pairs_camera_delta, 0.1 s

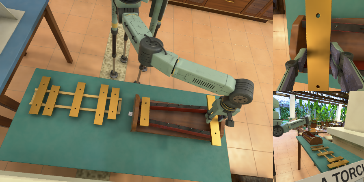R 378 133 731, 5 53 85, -99 -6 10, 44. Base. Camera 1592, 13 -40 -91

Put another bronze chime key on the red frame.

position x=+20 y=+6 z=+3 rotation rx=-0.6 ry=+0.3 rz=+0.3 grip=-12
